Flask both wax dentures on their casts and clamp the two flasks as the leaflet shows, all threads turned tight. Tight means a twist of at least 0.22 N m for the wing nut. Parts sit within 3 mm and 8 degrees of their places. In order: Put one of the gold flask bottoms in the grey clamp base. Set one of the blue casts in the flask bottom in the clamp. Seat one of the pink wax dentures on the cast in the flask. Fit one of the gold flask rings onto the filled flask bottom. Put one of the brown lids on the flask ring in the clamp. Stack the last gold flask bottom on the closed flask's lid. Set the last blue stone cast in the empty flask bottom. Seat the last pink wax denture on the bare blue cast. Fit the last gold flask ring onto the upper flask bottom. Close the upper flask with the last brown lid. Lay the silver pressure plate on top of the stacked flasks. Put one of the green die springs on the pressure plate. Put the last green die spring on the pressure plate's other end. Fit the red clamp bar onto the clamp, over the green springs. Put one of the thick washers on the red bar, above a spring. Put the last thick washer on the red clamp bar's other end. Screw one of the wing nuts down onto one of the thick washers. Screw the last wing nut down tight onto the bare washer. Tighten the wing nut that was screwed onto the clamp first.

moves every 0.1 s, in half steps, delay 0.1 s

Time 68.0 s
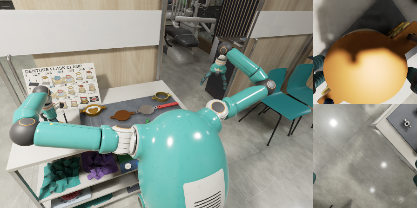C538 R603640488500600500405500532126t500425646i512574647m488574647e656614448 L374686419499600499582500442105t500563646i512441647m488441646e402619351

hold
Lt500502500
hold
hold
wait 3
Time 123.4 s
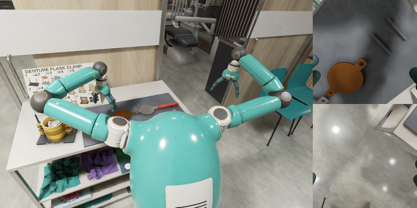C538 R616640471500600500413500548126t500425646i512574647m488574647e661614422 L438667453499600499408499539120t500569646i512432647m488432647e395618392

L570566535502494498500
L557556529500494500500
L541538520500496500500
L525522513
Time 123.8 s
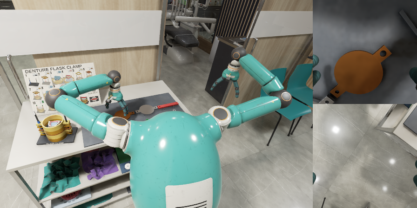C538 R616640471500600500413500548126t500425646i512574647m488574647e661614422 L453681460499600499406499535120t500569646i512432647m488432647e399626408

L510510506
hold
hold
hold
L502506506
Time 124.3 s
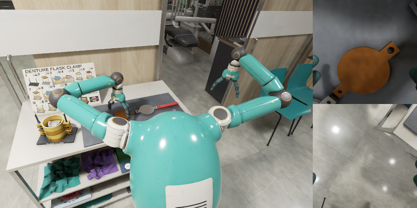C538 R616640471500600500413500548126t500425646i512574647m488574647e661614422 L455683461499600500406499535120t500569646i512432647m488432647e400628412

L505516516
L509532528500498500500
L514544535e516518531
L513550529
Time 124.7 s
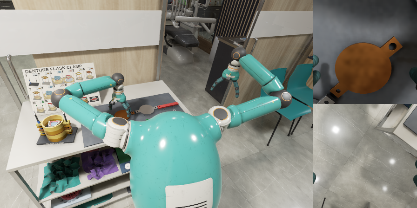C538 R616640471500600500413500548126t500425646i512574647m488574647e661614422 L456687465499600499406500535120t500569646i512432647m488432647e401630415

L509548520
L502538510
L500524502
hold
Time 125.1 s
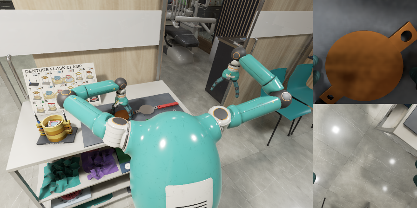C538 R616640471500600500413500548126t500425646i512574647m488574647e661614422 L458697469499600499406499534120t500569646i512432647m488432647e404635419

hold
L500500500
hold
Lt500496500i500504500m500503500
Lt500495500i500505500m500504500
Li500505500
Lt500497500i500504500m500503499
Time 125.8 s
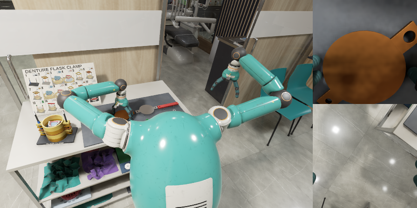C538 R616640471500600500413500548126t500425646i512574647m488574647e661614422 L458698469499600500406499534112t500565646i512436647m488436647e404635419

Li500504500m500503499
Lt500498500i500504500m500504500
Lt500498500i500505500m500505500
Lt500497500i500505500m500505500
Lt500497500i500499500m500500499
Li500503500m500502500
Lt500489501i500510501m500510501
Lt500480501i500518501m500518502
Lt500477501i500520501m500520501
Lt500476500i500521500m500521500
Lt500475500
Lm500520501
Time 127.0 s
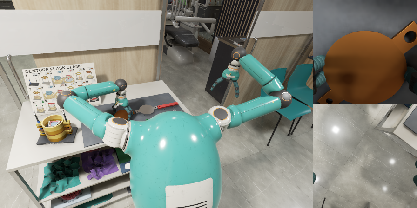C538 R616640471500600500413500548126t500425646i512574647m488574647e661614422 L458698469499600500406499534098t500559646i512444647m488444647e404635419

hold
L498498500
L498488500
L498474500
L494448494
L481424487500502500500
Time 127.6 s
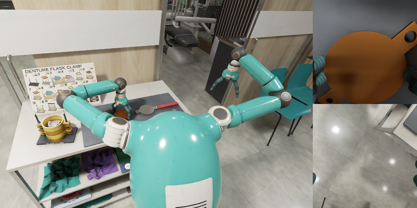C538 R616640471500600500413500548126t500425646i512574647m488574647e661614422 L457695469499600499406500534098t500559646i512444647m488444647e404634419

L458414470500504500500
L438418455500506500500
L425422448500506500500
L423424448500506500500
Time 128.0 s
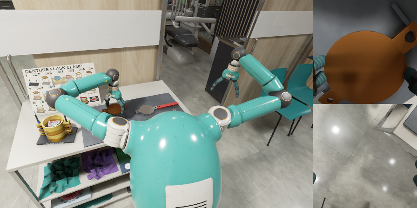C538 R616640471500600500413500548126t500425646i512574647m488574647e661614422 L447677462499600500407499537098t500559646i512444647m488444647e399626409

L425424446500508500500
L425424448500508500500
L423424448498506500500
L421428446498506500500
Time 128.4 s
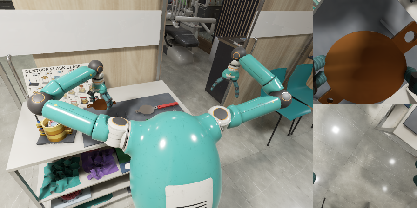C538 R616640471500600500413500548126t500425646i512574647m488574647e661614422 L430661450500600500410500543098t500559646i512444647m488444647e394618388

L417438442500508500500
L413448438500508500500
L409462436498508502500
L407474434498508502500e514490421
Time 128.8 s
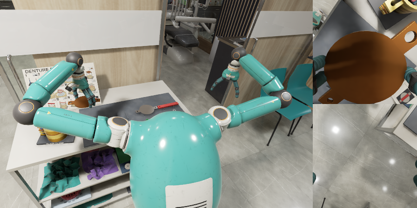C538 R616640471500600500413500548126t500425646i512574647m488574647e661614422 L411648436500600500412500548098t500559646i512444647m488444647e395613369

L405486433500508500500e516496425
L405492433500508500500e521494431
L405494433500508502500e521492443
L407494434500508502500e518496455
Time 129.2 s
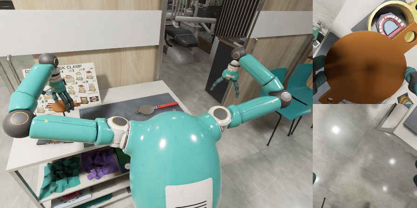C538 R616640471500600500413500548126t500425646i512574647m488574647e661614422 L390646421501600500415501553098t500559646i512444647m488444647e399611352

L417498442500508502500e512500467
L434506453498506502500
L461514474498504502500
L486520491
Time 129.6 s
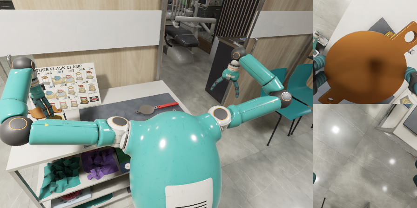C538 R616640471500600500413500548126t500425646i512574647m488574647e661614422 L374647409500600499418501557098t500559646i512444647m488444647e402610344

L498512498
hold
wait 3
L502496502
hold
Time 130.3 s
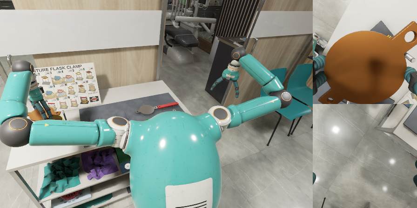C538 R616640471500600500413500548126t500425646i512574647m488574647e661614422 L373650408500600499418500558098t500559646i512444647m488444647e403610343

hold
hold
L503498514502500500500
L503498528
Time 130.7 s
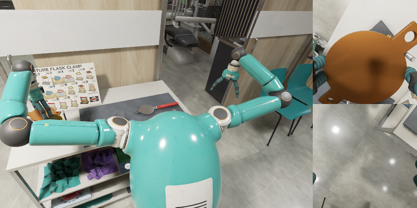C538 R616640471500600500413500548126t500425646i512574647m488574647e661614422 L373650409500600499418500558098t500559646i512444647m488444647e403610343

L504500542502500498500
L504502548502500498500
L504504534
L503506514502500500500
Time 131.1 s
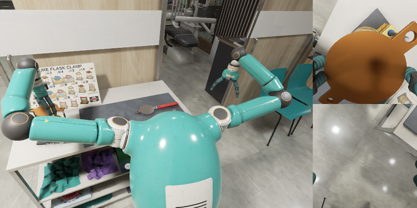C538 R616640471500600500413500548126t500425646i512574647m488574647e661614422 L374651418501600500418500558098t500559646i512444647m488444647e400610350

L502506502
L502506498
L500508500
L500506500
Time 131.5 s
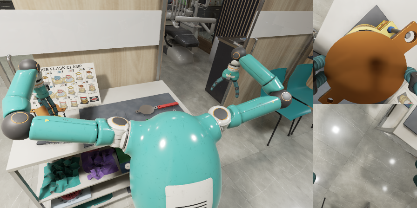C538 R616640471500600500413500548126t500425646i512574647m488574647e661614422 L374653419501600501418500558098t500559646i512444647m488444647e400611350

hold
hold
hold
L500508500
L500522500
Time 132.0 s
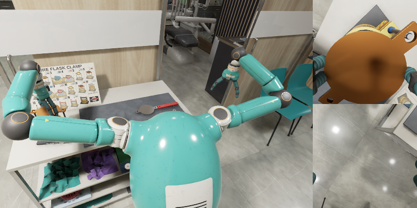C538 R616640471500600500413500548126t500425646i512574647m488574647e661614422 L374654419501600501418500558098t500559646i512444647m488444647e400610350

L502544500
L502560500e500506494
L500556500
L500542500
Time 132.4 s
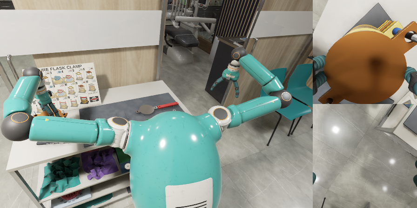C538 R616640471500600500413500548126t500425646i512574647m488574647e661614422 L374663419501600501418500558098t500559646i512444647m488444647e400611349

L500528498
L500516500
L502506500
hold
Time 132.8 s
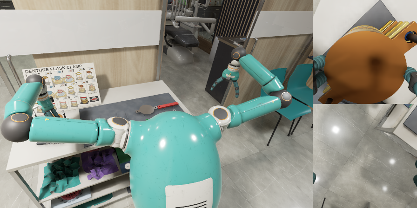C538 R616640471500600500413500548126t500425646i512574647m488574647e661614422 L374671419501600501418500558098t500559646i512444647m488444647e400611349

hold
L500502500t500481501i500515501m500514501
Lt500494501i500505501m500505501
Lt500501500i500499500m500499500
Lt500502500i500498500m500498500
Lt500503500i500497500m500497500
Lt500503500i500496500m500496500
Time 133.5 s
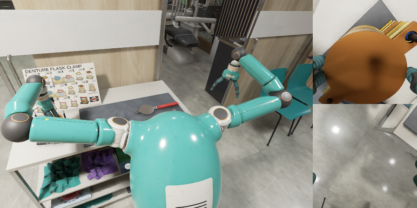C538 R616640471500600500413500548126t500425646i512574647m488574647e661614422 L374671419501600501418500558104t500562646i512441647m488441647e400611349

Lt500506500i500492500m500493500
hold
Lt500502500i500496500
hold
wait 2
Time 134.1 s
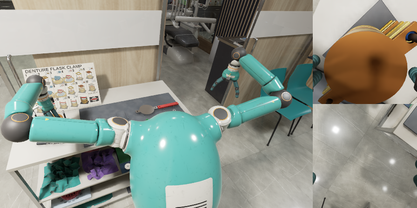C538 R616640471500600500413500548126t500425646i512574647m488574647e661614422 L374671419501600501418500558116t500567646i512434647m488434647e400611349

hold
L500486500t500501500i500499500m500498500
L500468500
L500442500t500501500i500499500
L502418502
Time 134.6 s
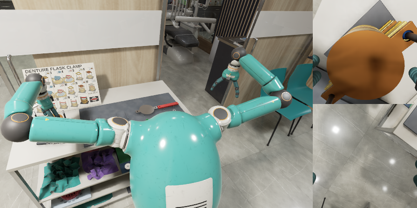C538 R616640471500600500413500548126t500425646i512574647m488574647e661614422 L374668419501600501418500558118t500568645i512433647m488433647e400611349

L516404509
L537404518500498500500e489506527
L570440535498494500500
L599478549498494500500
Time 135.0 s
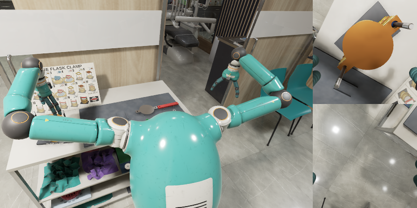C538 R616640471500600500413500548126t500425646i512574647m488574647e661614422 L378648421501600502418499557119t500569645i512432647m488432647e399611352

L611496555498494500500
L613502555498492500500
L611508557498492500500
L609514557498494500500
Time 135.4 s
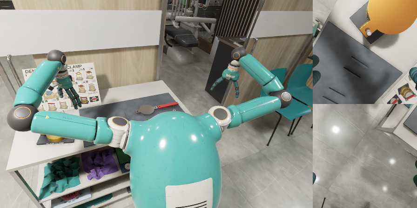C538 R616640471500600500413500548126t500425646i512574647m488574647e661614422 L401645432499600501415499553119t500569645i512432647m488432647e396612362

L609522555500494498500
L609532553500494498500e498508586
L605540551500494498500
L603544551500492498500
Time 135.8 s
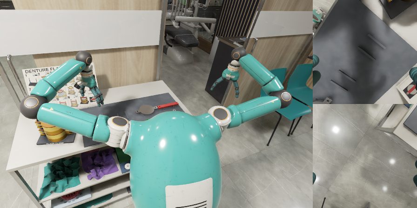C538 R616640471500600500413500548126t500425646i512574647m488574647e661614422 L425650445499600500413499549119t500569645i512432647m488432647e395614381

L603548551500492498500
L603548551502494498500
L603548551502494500500
L603548551500494500500e545518602
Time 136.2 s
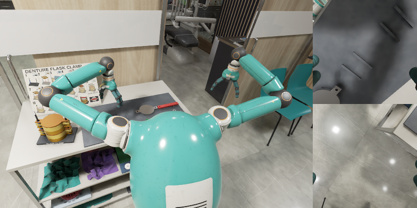C538 R616640471500600500413501548126t500425646i512574647m488574647e661614422 L448661457500600500410500544119t500569645i512432647m488432647e398618404

L603548551500494498500
L603546551502494498500
L603548551502494500500
L599546549502494500500
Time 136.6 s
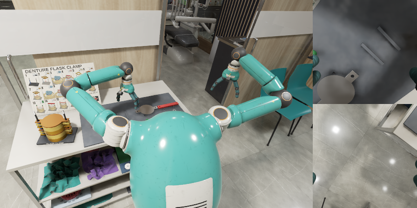C538 R616640471500600500413501548126t500425646i512574647m488574647e661614422 L471671468500600499408500540119t500569645i512432647m488432647e411623426

L590542546502494498500
L578536538502496498500
L553524527502496500500
L531514517
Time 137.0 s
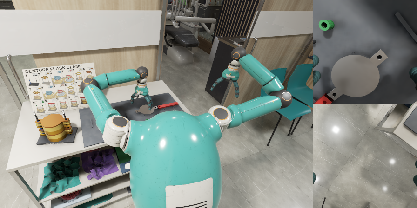C538 R616640471500600500413501548126t500425646i512574647m488574647e661614422 L491681478500600500407500536119t500569645i512432647m488432647e426629442

L514506507
hold
hold
hold
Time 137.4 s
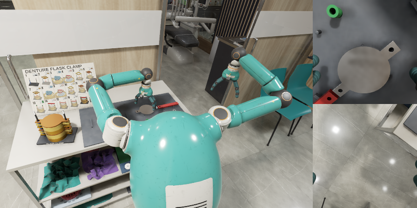C538 R616640471500600500413500548126t500425646i512574647m488574647e661614422 L495683480499600500406499534119t500569645i512432647m488432647e430630445

hold
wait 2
L498502498
hold
L500500500
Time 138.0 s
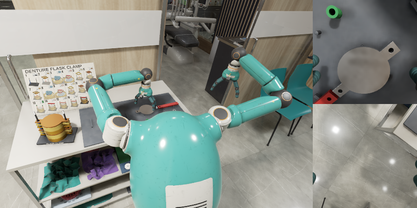C538 R616640471500600500413500548126t500425646i512574647m488574647e661614422 L495683480500600500406499535119t500569645i512432647m488432647e430630444

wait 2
L502508506
L507518516
L511532529
L514544537498500500500
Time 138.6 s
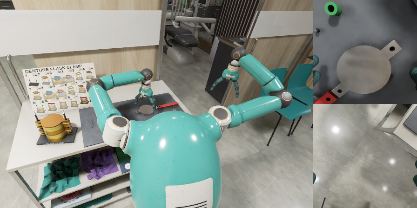C538 R616640471500600500413500548126t500425646i512574647m488574647e661614422 L496685482500600500406500535119t500569645i512432647m488432647e431631445

L511552529
L507550518e512520507
L502538508
L500522504
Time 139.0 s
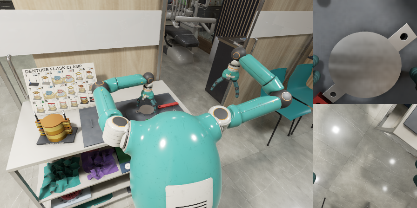C538 R616640471500600500413500548126t500425646i512574647m488574647e661614422 L498695488499600499406500535119t500569645i512432647m488432647e436636448

L500510500
hold
hold
L500500500
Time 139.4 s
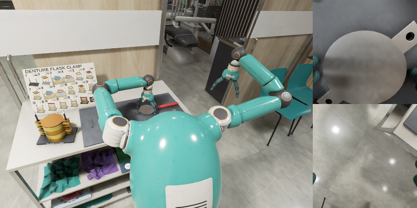C538 R616640471500600500413500548126t500425646i512574647m488574647e661614422 L498698488499600500406500535114t500566646i512435647m488435647e436638448

Lt500495500i500504500m500504500
Lt500494500i500505500
Li500505500m500504500
Lt500498500i500505500m500504500
Lt500499500i500505500m500504500
Lt500498500i500505500m500504500
Lt500497500i500505500m500504500
Lt500497500i500500501m500504500
Lt500501500i500499500m500504500
Lt500496501i500505501
Lt500486502i500513501m500510502
Lt500477501i500519501m500517501
Lt500477500i500520500m500519501
